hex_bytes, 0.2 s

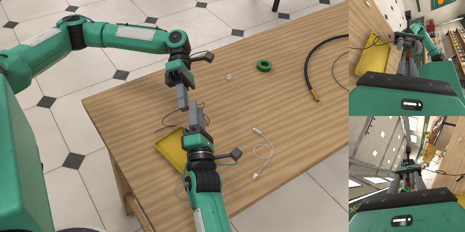R 67 615 577, -6 -31 95, 41 86 31, 40. L 33 625 596, 7 31 -95, -43 -85 -31, 9. Camera 789, 1 75 67, 100 -1 0

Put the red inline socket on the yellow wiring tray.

7FF7FE7F1800800800A39800800800800800800FFF
